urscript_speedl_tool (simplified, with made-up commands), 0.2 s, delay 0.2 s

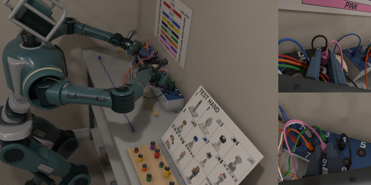R 174 835 1346, 50 60 62, 78 0 -63, 10. L 103 822 1607, 92 29 -26, -26 -2 -96, 16. Base. Camera 951, 3 56 83, 100 -5 0

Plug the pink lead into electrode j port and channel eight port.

right: speedl(in_tool([-0.019, -0.003, 0.015, 0.00, 0.00, 0.00]), a=5)
right: rq_move(254)
left: speedl(in_tool([-0.018, 0.000, -0.074, 0.00, 0.04, 0.00]), a=5)
left: rq_move(255)
set_base([0.000, 0.000, 0.00])
